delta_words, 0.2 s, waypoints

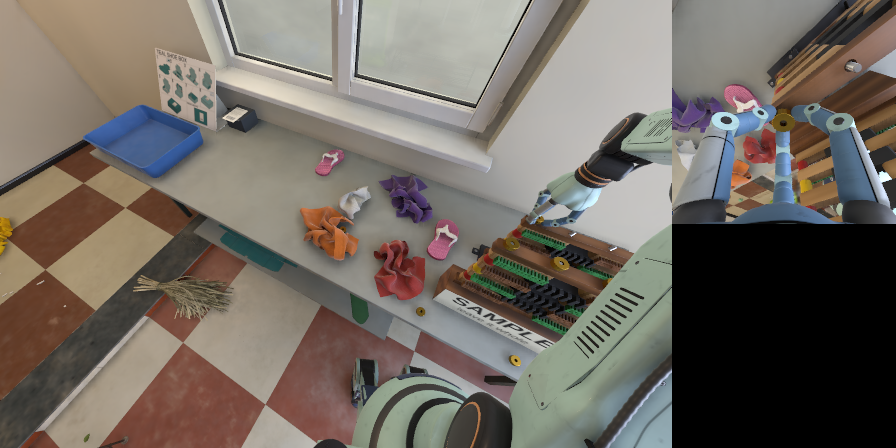R 554 523 360, 0 100 -1, -16 -1 -99, 22, tips 0 -19 147, 16 10 146, -18 9 147. Base. Camera 774, 0 84 55, 100 0 0

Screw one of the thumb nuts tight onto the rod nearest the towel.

R up 1 cw 18 close 14t500502499i498499499m503498499 B500500500
